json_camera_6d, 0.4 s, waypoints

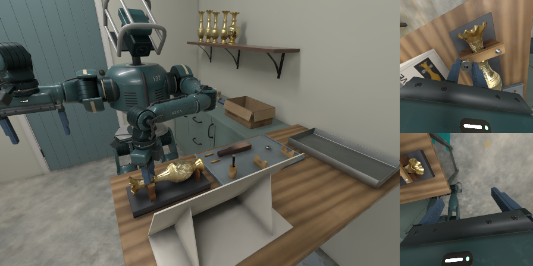R -452 5 538, -2 89 46, -88 21 -42, 110. L -167 143 619, -2 88 47, 12 -46 88, 27. Base. Camera 1379, 2 -89 -46
{"right": {"position": [-0.452, 0.005, 0.538], "rotation": [0.472, 0.416, -0.777, -0.882, 0.206, -0.425], "gripper": 0.110}, "left": {"position": [-0.167, 0.143, 0.619], "rotation": [-0.992, -0.074, 0.100, 0.123, -0.460, 0.879], "gripper": 0.027}, "base": [0.000, 0.000, 0.000]}

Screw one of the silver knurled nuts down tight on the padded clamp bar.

{"right": {"position": [-0.452, 0.004, 0.538], "rotation": [0.472, 0.416, -0.777, -0.882, 0.206, -0.425], "gripper": 0.110}, "left": {"position": [-0.164, 0.143, 0.619], "rotation": [-0.531, -0.404, 0.745, 0.847, -0.234, 0.476], "gripper": 0.000}, "base": [-0.001, 0.000, 0.000]}
